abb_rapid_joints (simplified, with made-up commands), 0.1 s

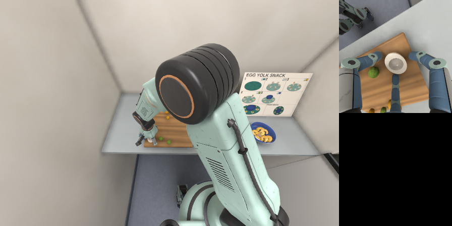R joints -44 34 112 -7 29 18, 323 323 -14, 0 1 -100, 85 53 1, 64, tips 0 -40 147, 34 20 147, -34 20 147. Torso joints 310. Base. Head 0 54. Camera 42 210 642, 58 0 -81, 0 -100 0
MoveAbsJ [-43.9,34.3,112.5,-7.1,29.2,17.9], v10, fine, tool0;
g_MoveTo 63.6;
Set_thumb [0.0,-40.1,146.9];
Set_index [34.0,20.2,147.0];
Set_middle [-34.3,20.1,146.6];
Set_torso [309.6];
Set_base [0.0,0.0,0.0];
Set_head [0.0,54.4];

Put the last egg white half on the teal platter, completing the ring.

MoveAbsJ [-43.9,34.2,112.5,-7.1,29.2,17.8], v10, fine, tool0;
g_MoveTo 39.2;
Set_thumb [0.0,-26.6,146.9];
Set_index [22.6,12.9,147.0];
Set_middle [-24.0,13.9,146.6];
Set_base [-0.2,-0.1,0.0];
Set_head [-0.1,54.4];
